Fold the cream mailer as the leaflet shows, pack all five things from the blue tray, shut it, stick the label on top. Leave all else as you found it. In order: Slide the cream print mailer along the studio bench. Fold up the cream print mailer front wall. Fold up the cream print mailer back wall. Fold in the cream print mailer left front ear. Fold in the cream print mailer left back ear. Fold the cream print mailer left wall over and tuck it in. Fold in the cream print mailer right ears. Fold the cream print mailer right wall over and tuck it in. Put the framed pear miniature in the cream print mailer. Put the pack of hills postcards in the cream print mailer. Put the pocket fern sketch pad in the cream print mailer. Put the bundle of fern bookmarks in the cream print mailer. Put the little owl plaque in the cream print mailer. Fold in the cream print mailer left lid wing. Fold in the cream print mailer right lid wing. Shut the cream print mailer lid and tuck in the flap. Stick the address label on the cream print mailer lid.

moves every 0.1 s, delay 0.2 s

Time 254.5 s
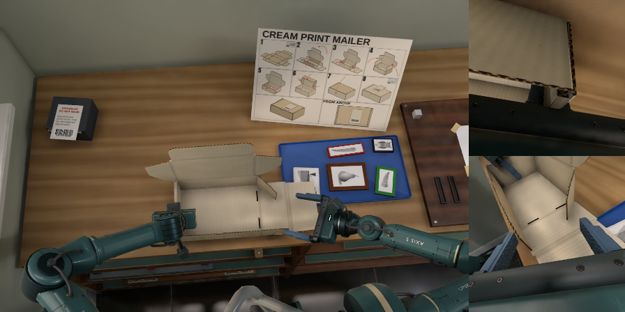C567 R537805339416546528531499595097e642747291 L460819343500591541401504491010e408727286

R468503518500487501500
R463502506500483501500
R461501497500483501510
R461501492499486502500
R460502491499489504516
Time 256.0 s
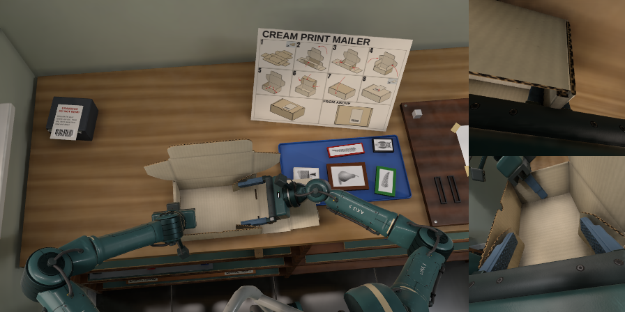C567 R506808345408538493492500600098e617773308 L460819343499591541401504489010e409727286

R543498507500500499500
R542498511500500498500
R541497515500500498500
R534497514500500498500
R517499508
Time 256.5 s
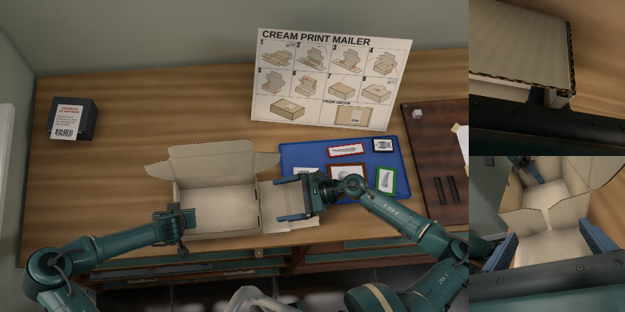C567 R530806348408539493493500600096e630765299 L460819343499591541401504490010e409727286

R504501503
hold
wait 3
R499501501
hold
R499501502
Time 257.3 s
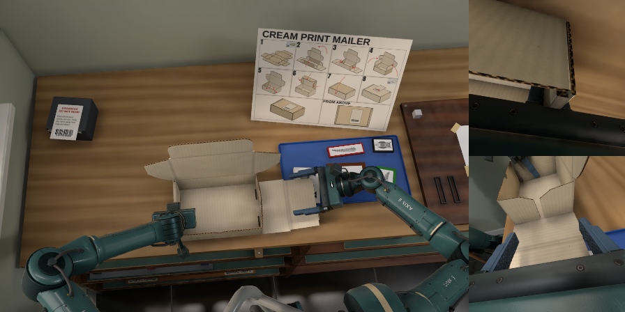C567 R539805352409541493493500600096e633762298 L460819343499591541401504490010e409727286

hold
hold
R512501486500499498500 L500508500502500500490
R524502471500498497500 L500504500
R530502466500499496500 L500503500
R531502469500499494500
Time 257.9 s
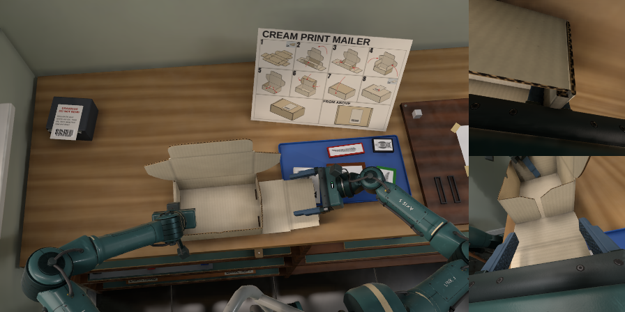C567 R541806349410542493492500600096e634760297 L460819343499591541401504490010e409727286

R535503474500499492500
R537508480500500490500
R533521487501500489500 L500503500501500498500
R526531494501499490500 L500503500501500497500
R515523499500500493500 L500503500501500496500
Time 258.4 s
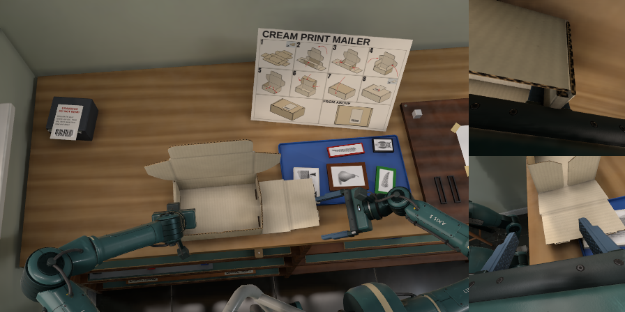C567 R559807334416554492491500600096e645738288 L460819343499591542401504490009e408727286

R502509500 L500503500501501496500
R484506498
R471506498
R470496499 L500503500501500502500
R474483501 L500503500501500504500
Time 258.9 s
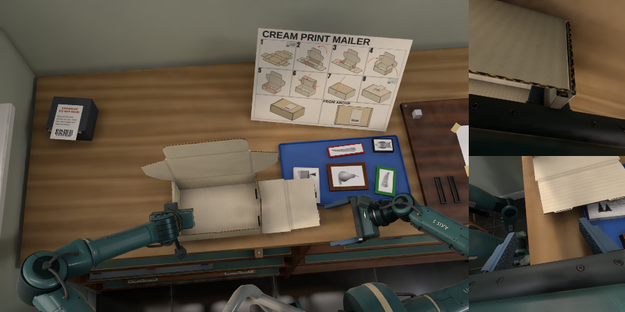C567 R564817332422562493491500600096e644740287 L460819343504591542401509490009e407727284

R479473504 L501503500501500505500
R484468507501499500500 L501503500501500505500
R489474506505495497500
R492482503510491494500 L501503500501500502500
R492485501513489493500 L501503500501500501500
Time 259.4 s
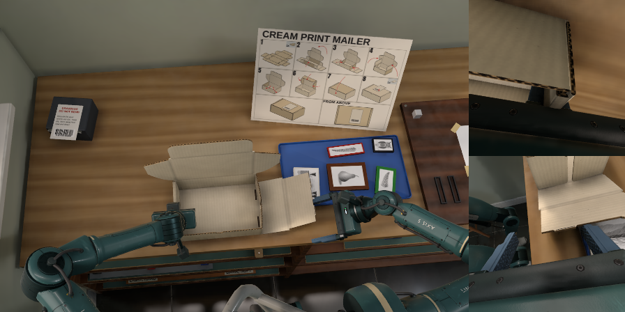C567 R551807333422562493490500600096e643743289 L460819343498591541401502490009e409727286

R492486500514488492495
R486487502518481488500
R480488506522474484500
R478490510523470482500e470531537
R476492511522467482500
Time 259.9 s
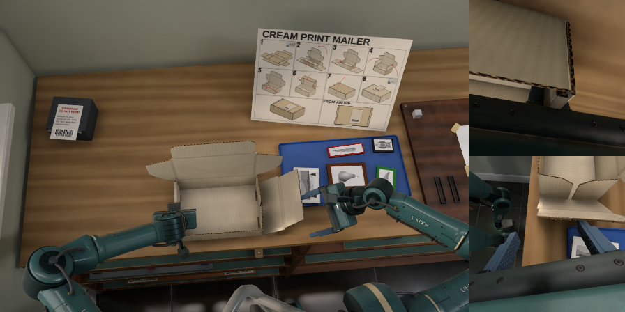C567 R546799334435576493465478591091e641746294 L460819343497591541400501491009e409727286

R474494513520465482500
R473495514517464482496
R471497514513463481500
R470499514511464480500
R468507512507470480500
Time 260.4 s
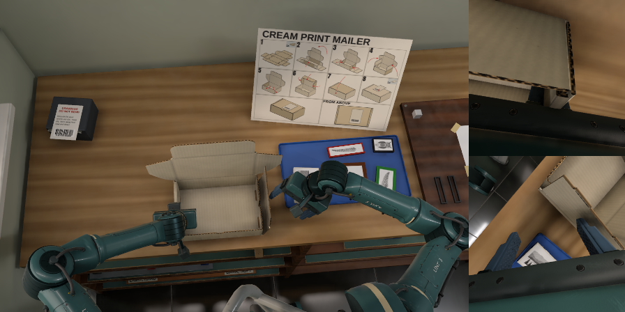C567 R533794341467594497413471540086e619759316 L460819343497591541400501491009e409727287

R467515510505478482495e444486528
R473524505510487489500e466491515
R482529501515496497487
R489528498515500502500
R492524499513500502483
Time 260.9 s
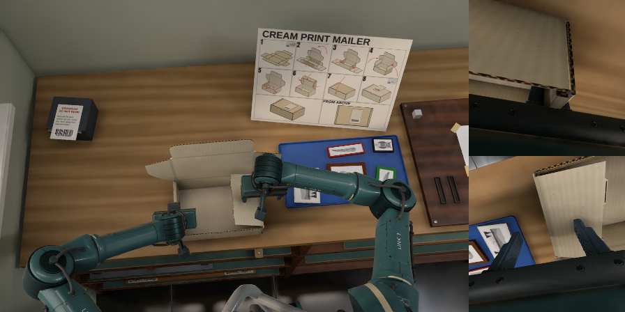C567 R517799347500600505400501491081e590755333 L460819343497591541401501490009e409727287

R494521499510500501500
R496518499509500501482
R500518499509500501500
R504517500509500501481
R506515500508500501500
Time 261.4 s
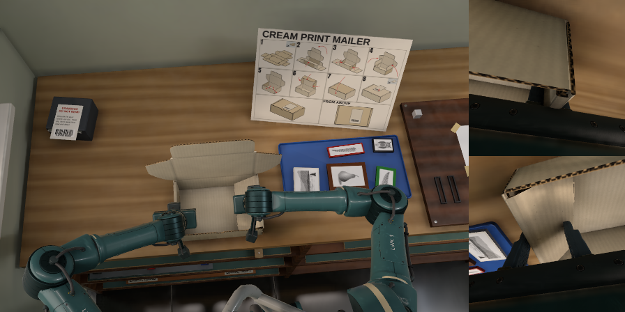C567 R512811347498596529400500491047e588761331 L460819343497591541401501490009e409727287

R506511500506499501466
R506506500503500500500
R508503500
R509502500
R509501500
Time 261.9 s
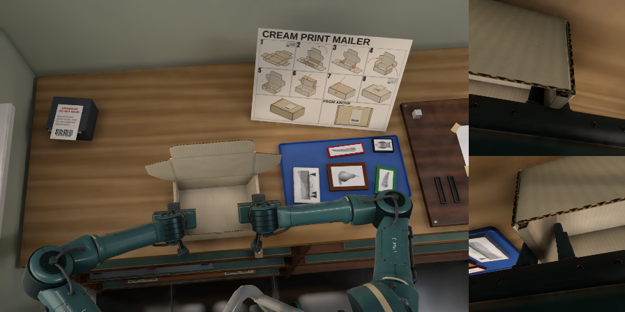C567 R515815347495590542400498491023e592763329 L460819343497591541401501490009e409727287

hold
hold
R503501500
hold
hold
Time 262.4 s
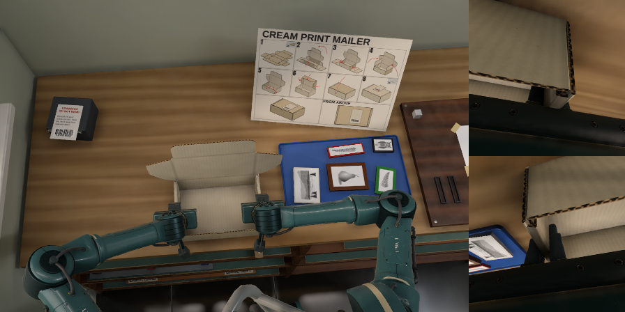C567 R517814347496590542400500492009e594763328 L460819343497591541400501490009e409727287

R501508500499499500508 L499501501502500501515
R499515500 L499499501502500501521
R499519500500499500508 L500497500
R500520500 L500493499500499500517
R501518500 L501478493
R501516500 L502464484
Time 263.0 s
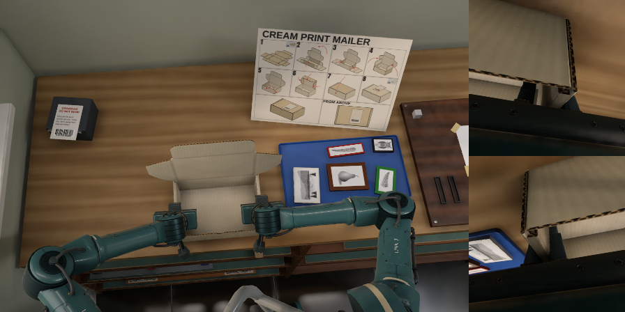C567 R517817347496590543400500491010e594764328 L460818343497591542400501491030e409726286

R502515500 L501458481
L501461483500500500500
L501476490
hold
L500500501
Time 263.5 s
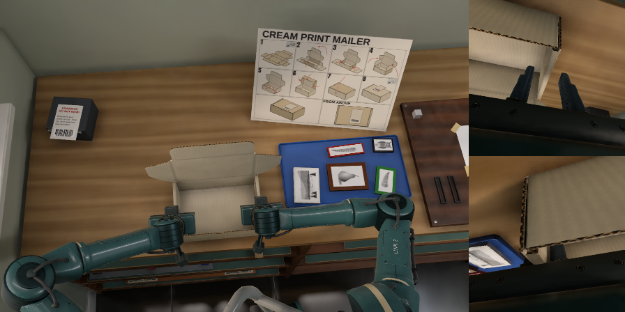C567 R517819347496591542400500491010e594764327 L461800335497591542400501490040e404716280

hold
R501513501500500500517
R501508501
R503499500501500499519
R503485495
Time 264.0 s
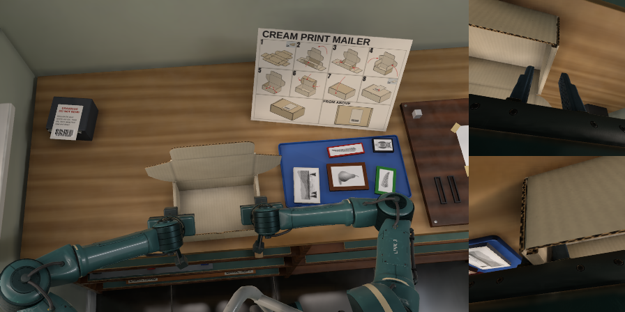C567 R516820347496591540400499491019e594765327 L461798334496591542400501490040e404714279

R502471488
R501466485
R501468485
R501469486
R501472487
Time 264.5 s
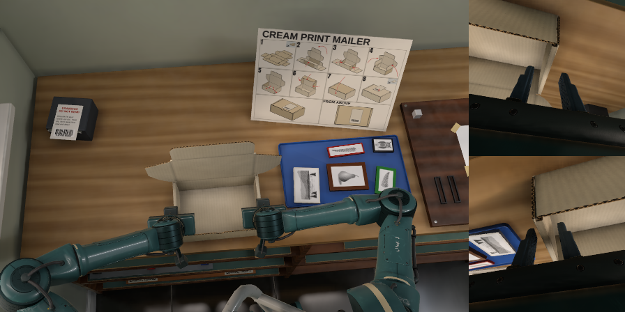C567 R517808341496591542400500491034e594761329 L461798334496591542400501490040e404714279

R501483492
R500495497
hold
hold
hold
hold
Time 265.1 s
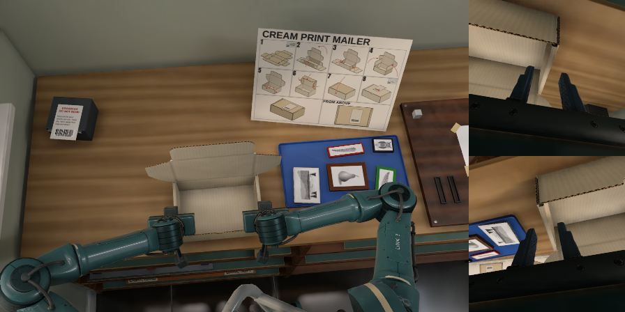C567 R518798337496591542400500491034e592757331 L461798334496591542401501490040e404714279

R501500500
hold
hold
R500500499
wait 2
B500501495
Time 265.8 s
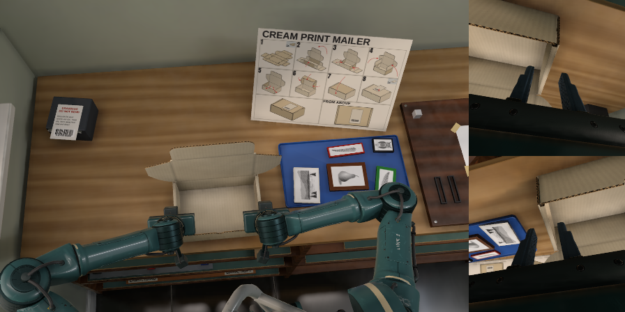C567 R518798337496591542400500491034e592757331 L461798334496591542400501490040e404714279

B503502480
B508504463
B511505452
B511506450
B509505459
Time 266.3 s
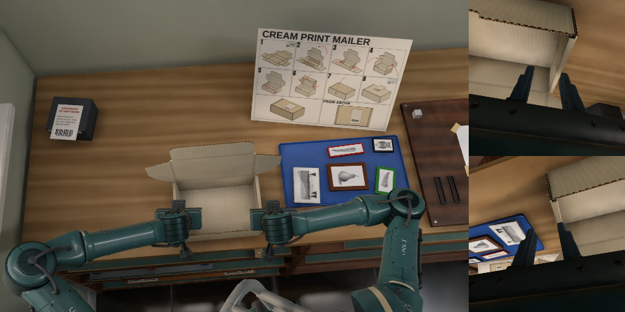C567 R524798338500591542400500499034e597757328 L467798340500591542400501498040e405714286

B505503476
hold
hold
hold
hold
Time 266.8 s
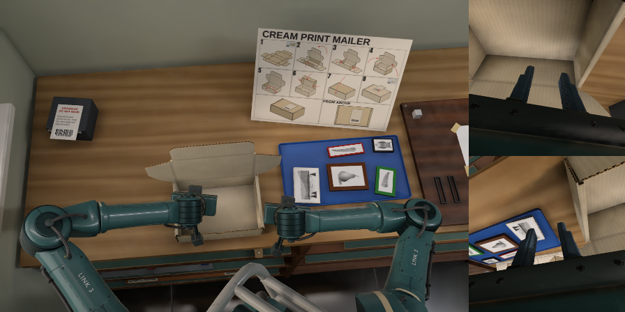C567 R532798340504591542400500509034e605757321 L475798348504591542400501508040e410714304

hold
R523497508498507502540 L478494490497484492500
R545494517496516504540 L455488481494468484500
R552497522494527507540 L448485478493462480500
R550502525492537509540 L449486479491461479500
R548507529490541510540 L452488482490460479500
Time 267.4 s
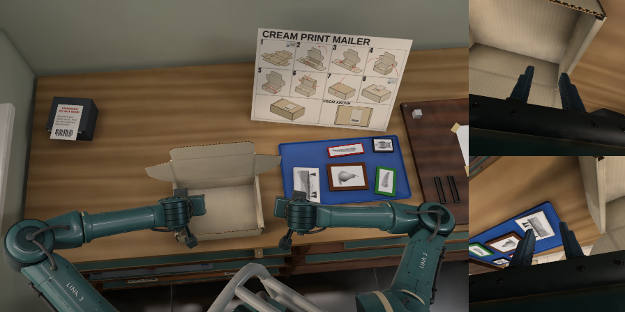C567 R542797344506592539402498520043e613755317 L466795343505592539402512484040e400716294

R546510530490542510537 L456489484489459478500e477511445
R544512531491542510500 L465491488488459478500
R542513531491542510500 L474494492487459479500
R541513532491541510500 L483498496486460479500
R538511530491538509500 L489500499486464480500
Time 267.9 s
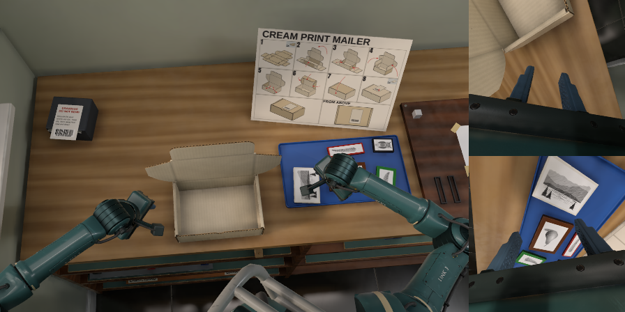C567 R568801359509599515444493583088e624754309 L441788334518594530452535420040e383722262

R524507519495524506500 L494500501491478487500
L498500501497492496500
hold
hold
R500500500
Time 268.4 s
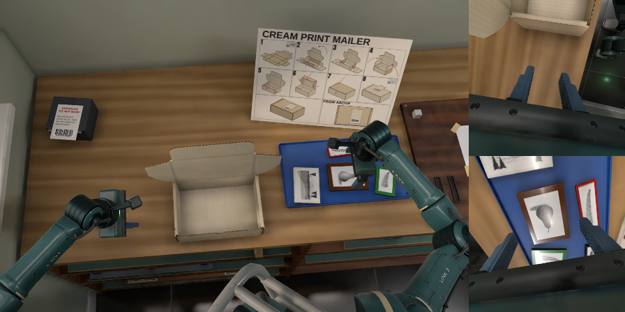C567 R583805371499600500495500600098e624754308 L436787334531592525507524403040e381725256

hold
hold
R500499501
hold
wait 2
R500513499 L497500502491485490500
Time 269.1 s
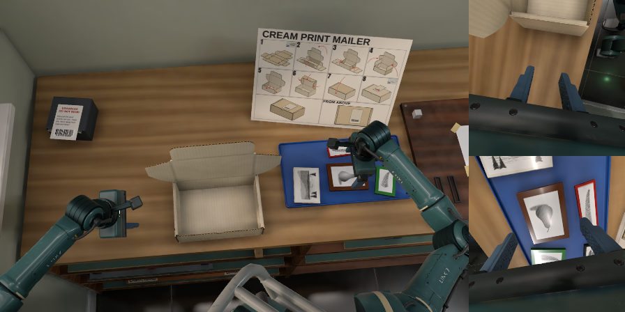C567 R583805371500600500494500600098e624754309 L436787333531592525507524403040e381725256

R501525499499501500500 L495500505483469481504
R501530499 L494499509479463478500
R501527500500501500500 L495498511478464478504e502498508
R501521500 L495499513476465478500e502496510
R500514500 L496498515475466478500
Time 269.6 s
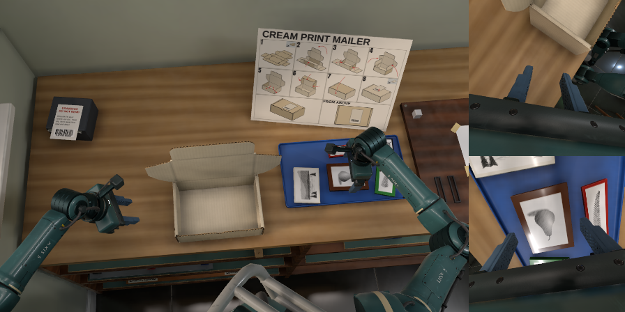C567 R583815371500600499495501600098e623757308 L433787336546587519550491414046e382726257

R500508500 L497498516474467478500
R500504500500500500477 L498498517473468478504
R500502500 L499497517472469478500
R500497500 L500497518472470478500
R500475500 L501497518471472478500
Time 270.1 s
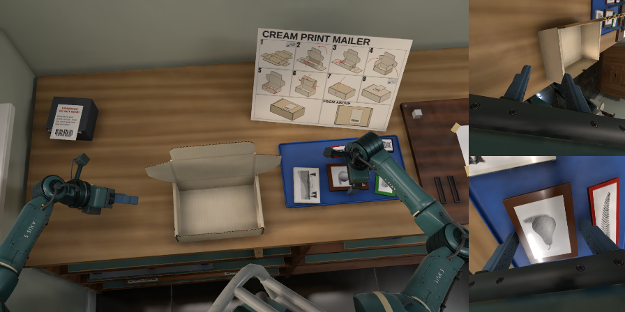C567 R583821371500600500496500600090e622760307 L431786345571569516571434476050e383726264

R498451499501497500500 L502497518469473477500
R490445494500486500500e505487501 L503496518468474477500e506504517
R478454487500474500500e500487506 L504497519467476476504
R464471479500468500500 L505497521466479475500
R454486473499467499500 L506498521465481474500
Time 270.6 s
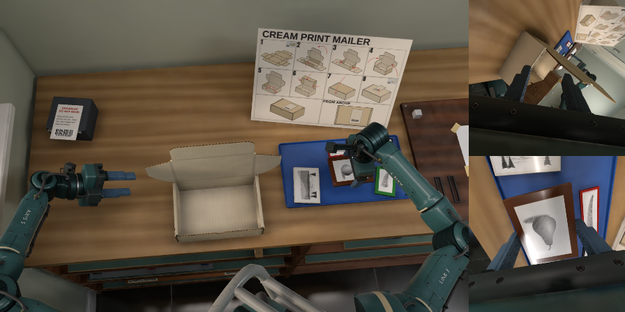C567 R580802369500600500482500598084e624755308 L432784355586544524528418550050e386729273

R448496470499467500500 L508497521464484474500
R448499470500467500500 L508497522464487473500
R448500472500467500500 L509497523464489472500
R446500475499468500500 L509498521466491474500
R444501478499468500500e465499523 L506498513478495484500
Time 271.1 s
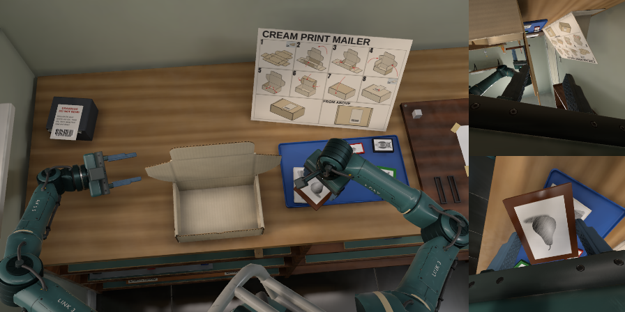C567 R554796354500600501427500568084e618754314 L435783367594515531474470592054e392736285

R443501483500468501500e462495523
R442501489500468501500e456495522 L500500500500500499500
R441502493500469500500e451498519
R441502496500475500500
R440501499500482501500
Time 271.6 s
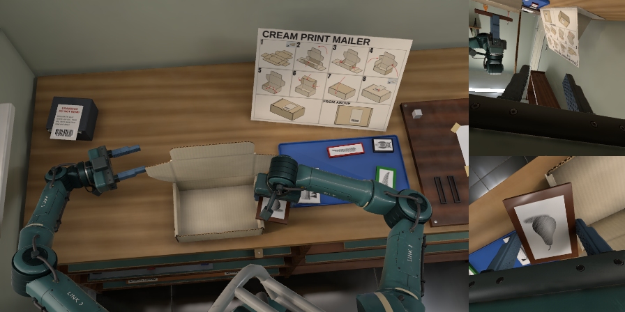C567 R523797344500600500401500513084e598754326 L437782372594503534466500594054e396741290

R440501500501490501500
R440501500
R441502500
R445502500
R466501500
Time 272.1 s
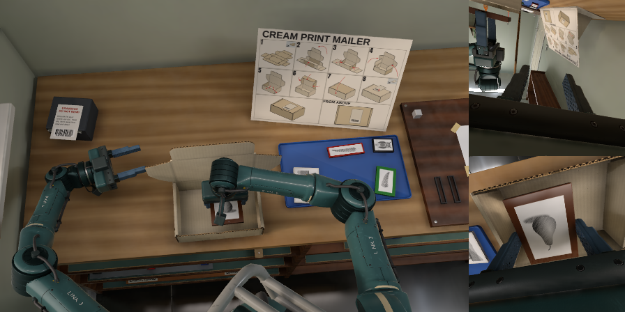C567 R490798343501600500401500489084e567752331 L437782372594503534466500594054e396741290

R489500500
hold
hold
L499500500
hold
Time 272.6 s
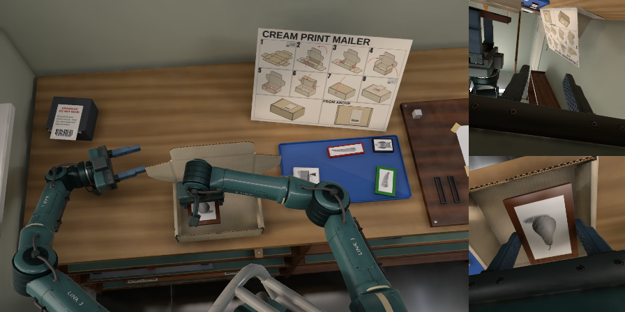C567 R478798343500600500401500490084e552750329 L437782372594503534466500594054e396741290

R500510501
R500528501
R500541500e499522493
R500544500 Le501497502
R500536500500500500500
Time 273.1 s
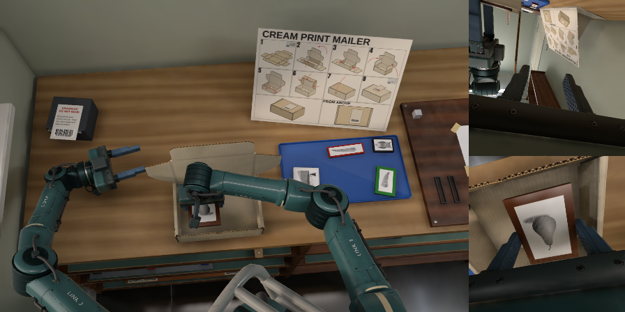C567 R478806343500600500401500490084e552752328 L437782372594503534466500594054e396741290

R501523500
R500512500
R500506500
R500503500500500500514
R500501500500500500510
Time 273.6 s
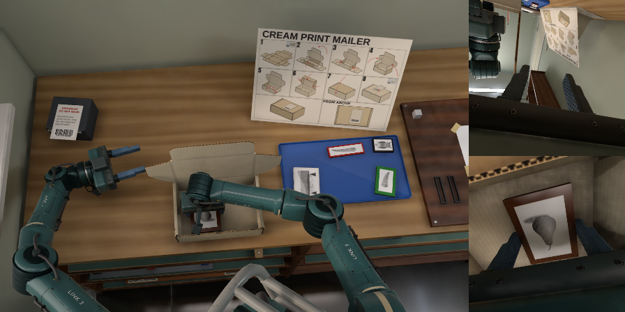C567 R478821343500600500401500490084e551760325 L437782372594503534466500594054e396740290

hold
hold
R500493500
R500482500
R501466500
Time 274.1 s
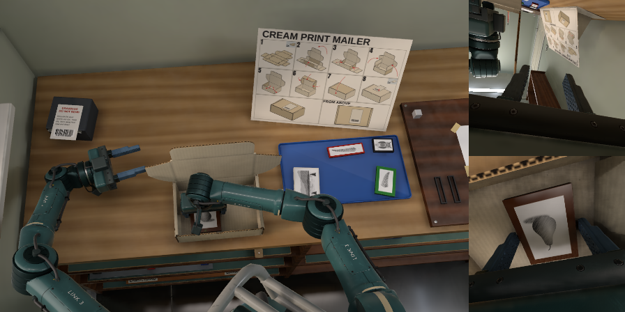C567 R478821343500600500401500490094e551760325 L437782372594503534466500594054e396740290

R501450500
R511446500500501500494
R529454500499502500500e529487510
R546470501499502500500
R557488502500502499500
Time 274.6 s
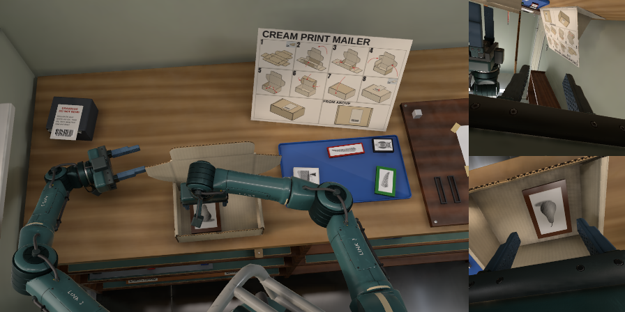C567 R482799343500600500400500491088e554751329 L437782372594503534466500594054e396740290

R562499502500503499500e561498501
R564503501499503500500e563493497
R564504501499503500500
R564505501
R564505502499502499500
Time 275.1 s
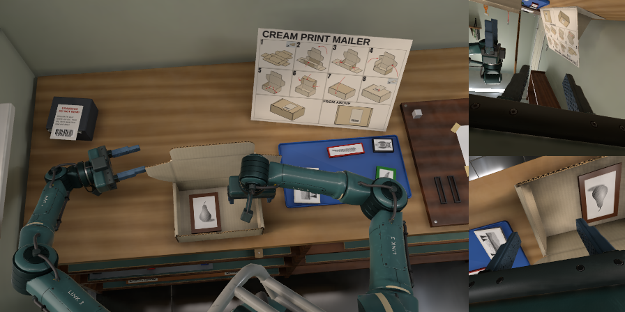C567 R513793345499600501400499496088e583749331 L437782372594503534466500594054e397740290

R564505503499503499500
R560508509499503500500
R553513520500503500500
R537519533500502499500
R514524546500502499500
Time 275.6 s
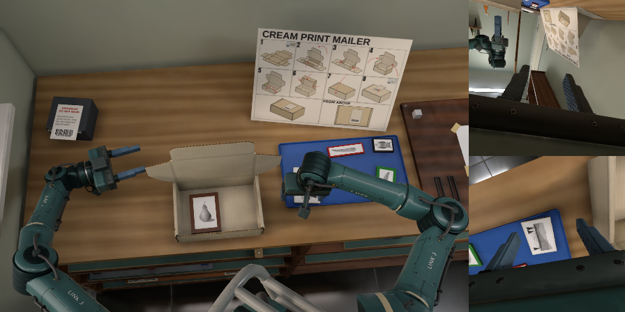C567 R547797348499600500400499500088e614747319 L437782372594503534466500594054e397740290

R500521541500502499500
R497511521
hold
hold
hold
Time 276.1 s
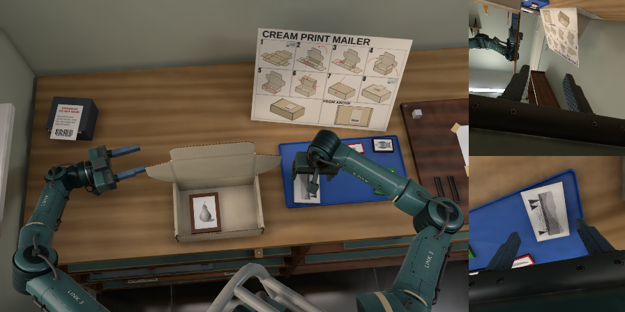C567 R553805365500600499400500503088e613749319 L437782372594503534466500594054e396740290

R500500500
R500502500
R499512499
R498523499
R499528500
R499527500
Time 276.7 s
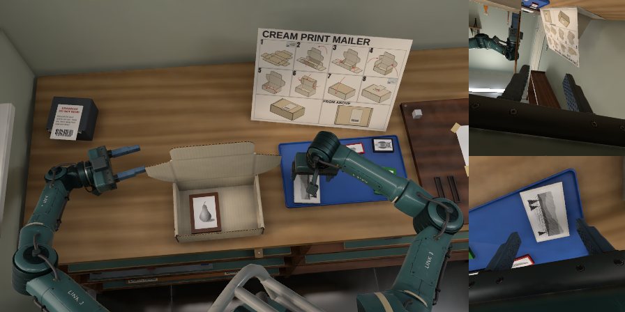C567 R553808364500600500400500503088e613750319 L437782372594503534466500594054e396740290

R500521500
R500514499
R500508500
R500504500500500500477
R500502500
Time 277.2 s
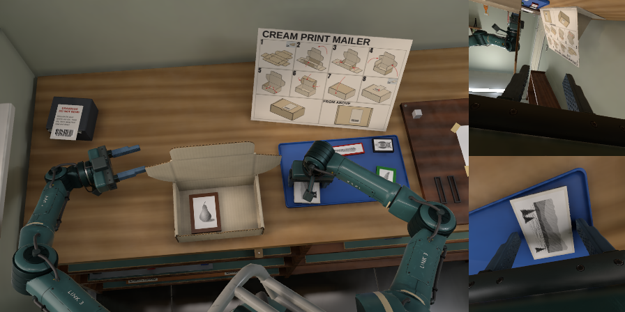C567 R552820364500600500400500503088e611755319 L437782372594503534466500594054e396740290

hold
hold
hold
hold
R500496499
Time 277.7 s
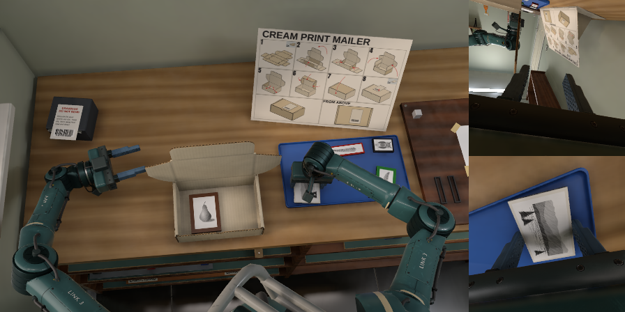C567 R552821364500600500400500503074e611756318 L437782372594503534466500594054e396740290

R501477493
R502457486500499501500
R500452474500498500500
R495458466499498500500
R478470467499498500500
R460481472499497500500
